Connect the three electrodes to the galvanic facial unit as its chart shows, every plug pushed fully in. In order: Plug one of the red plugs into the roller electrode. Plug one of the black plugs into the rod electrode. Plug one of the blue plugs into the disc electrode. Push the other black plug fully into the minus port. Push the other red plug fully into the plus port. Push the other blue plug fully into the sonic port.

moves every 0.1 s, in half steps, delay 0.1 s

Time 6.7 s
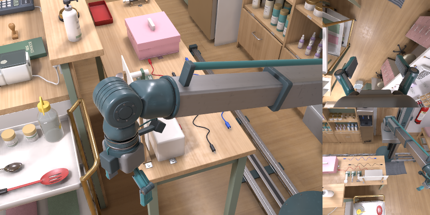C544 R478662352500599488572492431096e499613369

hold
R500496500
R500482500e500482500
R500464500e500464500
R500446500e500446500
R500436500e498438501
R500442500e500442500
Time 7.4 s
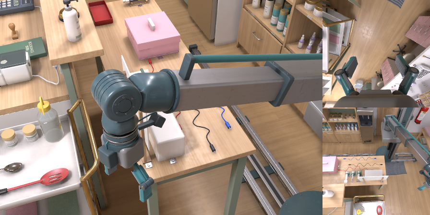C544 R478656352500599488572492431096e499608369

R500446500e500446500
R500452500e500452500
R500460500e498460501
hold
hold
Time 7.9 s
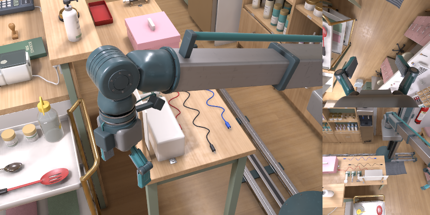C544 R478644352500599488572492431096e499596369

hold
hold
hold
R489494528499496503460
R476492560496490505460
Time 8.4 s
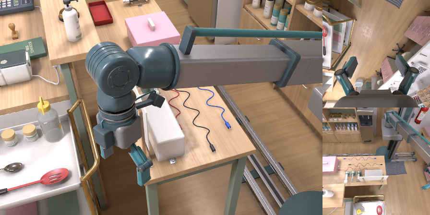C544 R477643353500599488573492432096e499595370

R463488596494486509460
R459488615493482511460
R458488625494480513460
R460490629494478513462
R462492632495476515500
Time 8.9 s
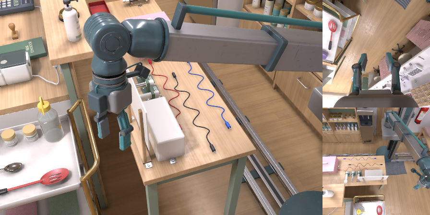C544 R470641374495598483581494441042e495593389

R466494634495476515500
R470496637496476517500
R472498637496476517500
R477502637499474517500
R479504636500472519500
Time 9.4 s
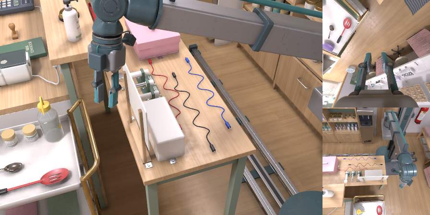C544 R462640407486596478591504459026e494594424

R483506635501470521500
R487510638501470521500
R491512640504470521500
R495516640504468521500
R497518639507468522500
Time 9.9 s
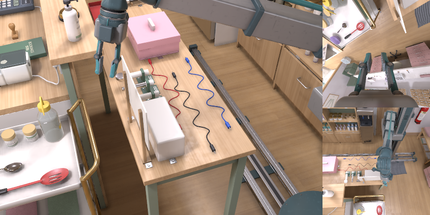C544 R460642437476594475596519481026e497597452

R501522638508466524500
R505524636510466524500
R509528636510464524500
R511530632512462523500
R515534630513462525500
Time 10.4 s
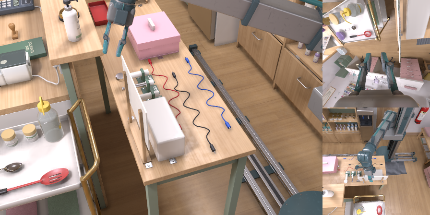C544 R461647464468591473594535506026e502602474

R519538625516462525500
R523540620516462525500
R524542615518462524500
R525544609519462523500
R527548604519464523500
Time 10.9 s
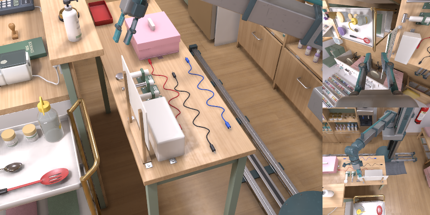C544 R466656491459587473579549536026e511612498

R530548597521464522500
R532550593521464522500
R532552589524464523500
R534554585524464523500
R534556580525464522500
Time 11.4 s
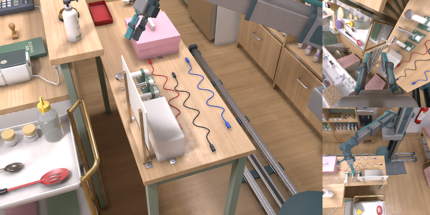C544 R472667512452584474557553564026e522623516

R536558577524464520500
R535558572524464520500
R538560568524466520500
R538560566527466521500
R540564560529466520500
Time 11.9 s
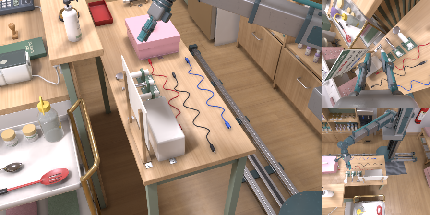C544 R480679528445580475528546584026e532636530

R540564557528466518500
R541566555528466518500
R542566552529466517500
R543568546529466517500
R543568542531466516500
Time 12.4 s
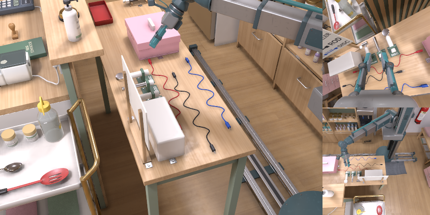C544 R490695541440577477496526597026e546653541

R543570539531468516500
R543568535531468516500
R539560528527472514500
R533548522521478511500
R520530513513486506500
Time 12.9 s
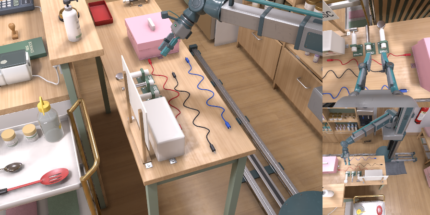C544 R498708548437575479474505596026e554664545

R509516506507494503500
hold
R500500500
hold
hold
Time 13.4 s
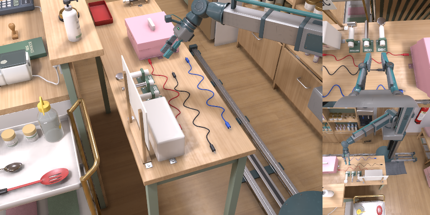C544 R500711549436574480470500595026e557668546

hold
R497504507500510500500
R491510512500520500500
R487514520500532500500
R483516525500540500500
R480518529500544500500
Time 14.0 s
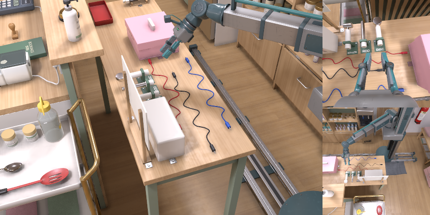C544 R499712551435574486480500598026e557669544

R480520529500546500500
R480520529500548500500
R480520529500548500500
R481520530503546501500
R480520529503546501500
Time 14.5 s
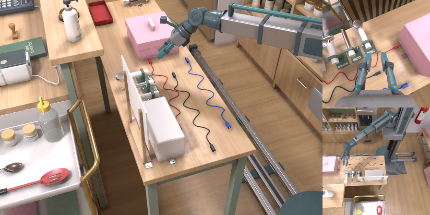C544 R495717557434574509514501599026e553672539

R481518530500546500500
R482518528500548500500
R482520528500548500500
R482520528500548500500
R483520529500546500500
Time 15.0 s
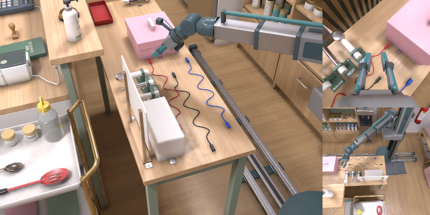C544 R491721563441574532547500588026e546676533

R483520529500546500500
R483520529500548500500
R482518528500548500500
R482518528500548500500
R483518529502546499500
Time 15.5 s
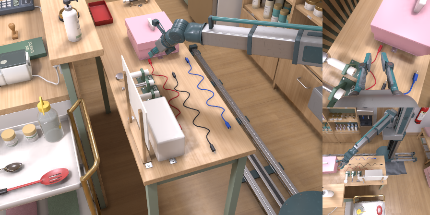C544 R487725570456575550575500566026e534680531

R485520528502546499500
R484520527501544502500
R486516523501540502500
R488514519500532500500
R493508511500520500500
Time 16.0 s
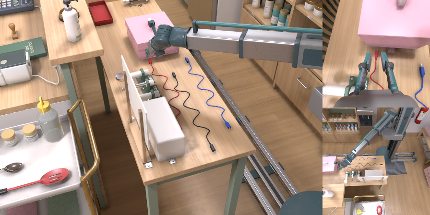C544 R483730576476574563594500535026e518684531

R496504505500510500500
hold
hold
hold
R498530504500502500500
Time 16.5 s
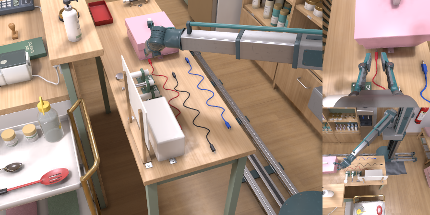C544 R483730577481574564596500529026e516685531

R495558510499504498500
R494574513
R494566513
R498544508500502500500
hold
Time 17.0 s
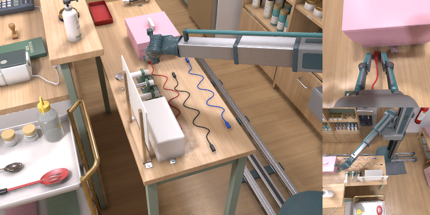C544 R482742579482575564596500527026e514694533

hold
hold
hold
R500500500500500500474
hold
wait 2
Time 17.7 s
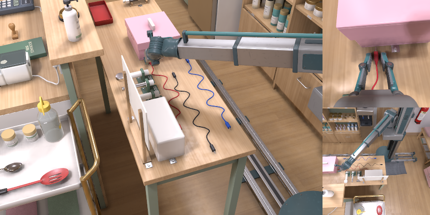C544 R481743580483574565596500526022e514696533

hold
hold
R504490491
R508472471
R516454450500496500500
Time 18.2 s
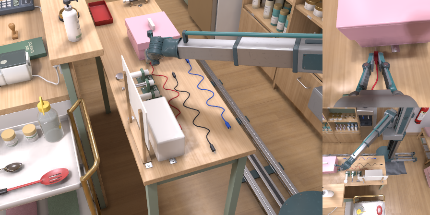C544 R482743579483574565596500526011e514695532

R523442431500490500500
R528448428500480500500
R528466435500470500500
R528486447500462500500
R525496454498456501500
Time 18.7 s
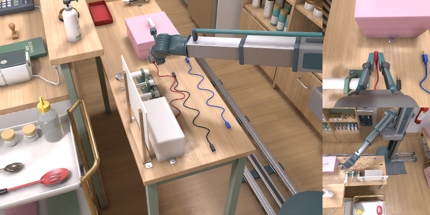C544 R486733566476574562593500536011e523687522

R526500455498454501500
R526500455501454502500
R528500454501456502500
R528500454500456500500
R528498454500456500500
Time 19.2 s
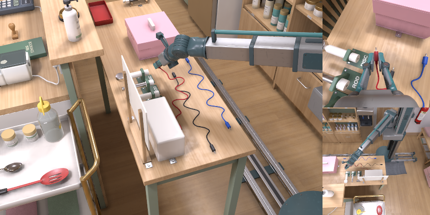C544 R492733556457574551576500565011e539686518

R526498455500454500500
R526498455500454500500
R528500454498454501500
R528500454500456500500
R528498454500456500500
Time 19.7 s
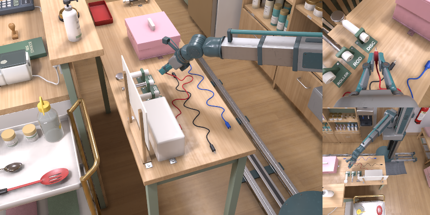C544 R498733546442574534550500587011e553686517

R528498454500454500500
R528500454499454498500
R528500454500454500500
R528500454500454500500
R530500453500454500500
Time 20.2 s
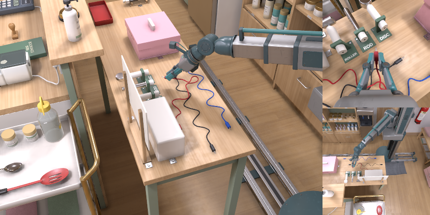C544 R504732536434574513519500598011e563685518

R530498453500454500500
R530498453500454500500
R528498454498456501500
R517504456500460500500
R499510461500468500500
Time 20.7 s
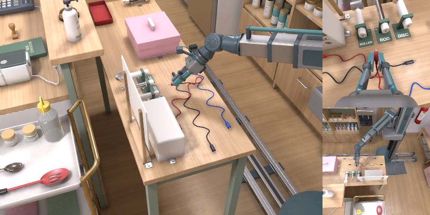C544 R511732525434574488481500598011e570685520

R486512471499480498500
R487508482499490498500
hold
hold
hold
